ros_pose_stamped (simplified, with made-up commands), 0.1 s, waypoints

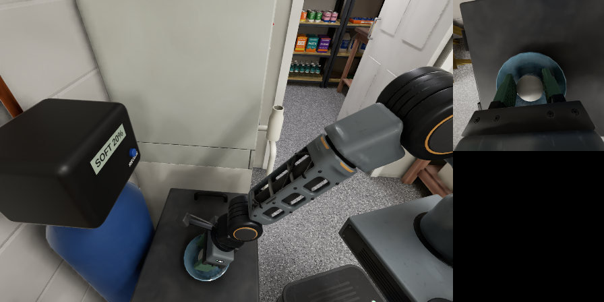R 217 562 35, 13 46 -88, 96 -27 0, 48. Camera -40 587 592, 74 -22 -64, -27 -96 2
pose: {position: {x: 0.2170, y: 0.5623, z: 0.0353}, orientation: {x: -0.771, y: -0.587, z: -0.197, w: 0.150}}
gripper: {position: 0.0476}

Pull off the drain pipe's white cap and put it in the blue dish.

pose: {position: {x: 0.2169, y: 0.5622, z: 0.0258}, orientation: {x: -0.772, y: -0.586, z: -0.197, w: 0.148}}
gripper: {position: 0.0376}
